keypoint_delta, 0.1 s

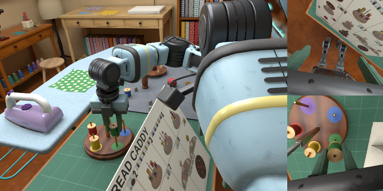R -134 482 602, -1 100 0, 99 1 -11, 30. L 103 293 285, 0 100 0, -10 0 100, 110. Base. Camera 592, -4 52 86, 100 7 0

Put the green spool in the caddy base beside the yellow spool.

R500522500505501499496501500 L500500500 B500500500
